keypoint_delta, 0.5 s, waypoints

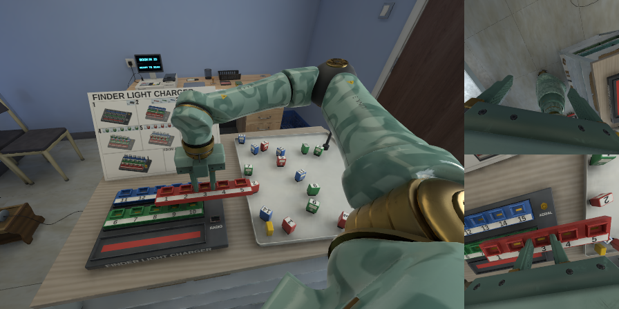R -74 364 321, 0 100 0, 99 0 15, 33. L -474 239 -136, 0 100 -1, 44 1 90, 110. Base. Head -44 39. Camera 470, 0 62 78, 100 0 0

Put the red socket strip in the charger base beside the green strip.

R399516403527499507464500496 L500501501500499499500499499 B500500500
